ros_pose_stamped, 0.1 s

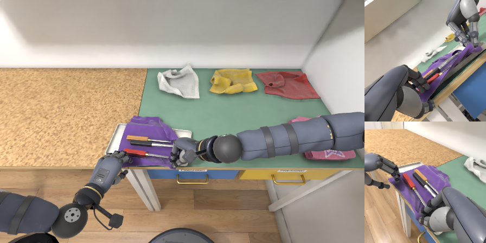R 378 57 846, -27 38 -88, 82 57 0, 0, tips 14 40 125, 21 50 125, 4 48 126, -13 47 122, -28 49 109. L 360 220 825, 53 -11 -84, -82 17 -54, 24, tips 15 -27 125, 21 -67 125, 4 -67 126, -12 -67 122, -28 -69 109. Base. Head 5 52. Camera 125 7 1401, 61 5 -79, 9 -100 0
right_pose: {position: {x: 0.3782, y: 0.0568, z: 0.8464}, orientation: {x: -0.450, y: -0.860, z: -0.109, w: 0.214}}
right_gripper: {position: 0.0000}
right_thumb: {thumb_x: 0.0136, thumb_y: 0.0402, thumb_z: 0.1250}
right_index: {index_x: 0.0208, index_y: 0.0497, index_z: 0.1254}
right_middle: {middle_x: 0.0042, middle_y: 0.0482, middle_z: 0.1260}
right_ring: {ring_x: -0.0126, ring_y: 0.0472, ring_z: 0.1216}
right_little: {little_x: -0.0280, little_y: 0.0489, little_z: 0.1088}
left_pose: {position: {x: 0.3602, y: 0.2201, z: 0.8250}, orientation: {x: -0.604, y: 0.746, z: -0.219, w: 0.176}}
left_gripper: {position: 0.0245}
left_thumb: {thumb_x: 0.0152, thumb_y: -0.0271, thumb_z: 0.1246}
left_index: {index_x: 0.0210, index_y: -0.0665, index_z: 0.1253}
left_middle: {middle_x: 0.0044, middle_y: -0.0667, middle_z: 0.1255}
left_ring: {ring_x: -0.0123, ring_y: -0.0670, ring_z: 0.1216}
left_little: {little_x: -0.0279, little_y: -0.0688, little_z: 0.1090}
base: {forward: 0.0000, left: 0.0000, turn_left: 0.000}
head: {pan: 0.086, tilt: 0.906}

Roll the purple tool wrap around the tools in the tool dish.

right_pose: {position: {x: 0.3784, y: 0.0567, z: 0.8462}, orientation: {x: -0.450, y: -0.860, z: -0.109, w: 0.214}}
right_gripper: {position: 0.0001}
right_thumb: {thumb_x: 0.0173, thumb_y: 0.0632, thumb_z: 0.1156}
right_index: {index_x: 0.0193, index_y: 0.0385, index_z: 0.1209}
right_middle: {middle_x: 0.0048, middle_y: 0.0407, middle_z: 0.1220}
right_ring: {ring_x: -0.0126, ring_y: 0.0480, ring_z: 0.1216}
right_little: {little_x: -0.0280, little_y: 0.0488, little_z: 0.1087}
left_pose: {position: {x: 0.3660, y: 0.2135, z: 0.8239}, orientation: {x: -0.600, y: 0.748, z: -0.222, w: 0.179}}
left_gripper: {position: 0.0241}
left_index: {index_x: 0.0210, index_y: -0.0660, index_z: 0.1258}
left_ring: {ring_x: -0.0123, ring_y: -0.0664, ring_z: 0.1215}
left_little: {little_x: -0.0278, little_y: -0.0690, little_z: 0.1090}
